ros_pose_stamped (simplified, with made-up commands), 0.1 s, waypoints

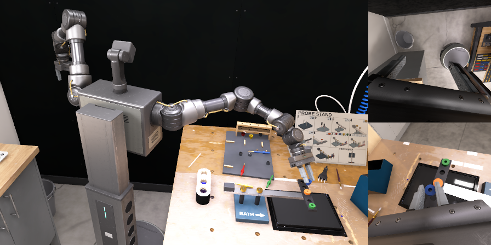R 184 -902 171, -49 -53 -69, -74 67 1, 25. L 308 576 345, 0 0 -100, 0 -100 0, 110. Base. Camera -1000 -755 1083, 79 32 -51, 39 -92 2
right_pose: {position: {x: 0.1843, y: -0.9016, z: 0.1715}, orientation: {x: 0.375, y: -0.840, z: 0.158, w: 0.360}}
right_gripper: {position: 0.0250}
left_pose: {position: {x: 0.3077, y: 0.5756, z: 0.3445}, orientation: {x: -1.000, y: 0.000, z: 0.000, w: 0.000}}
left_gripper: {position: 0.1100}
base: {forward: 0.0000, left: 0.0000, turn_left: 0.000}

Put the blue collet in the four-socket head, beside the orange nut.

right_pose: {position: {x: 0.1838, y: -0.9028, z: 0.1670}, orientation: {x: 0.371, y: -0.840, z: 0.161, w: 0.362}}
right_gripper: {position: 0.0212}
left_pose: {position: {x: 0.3084, y: 0.5762, z: 0.3439}, orientation: {x: -1.000, y: 0.000, z: 0.000, w: 0.000}}
base: {forward: 0.0001, left: 0.0000, turn_left: 0.000}
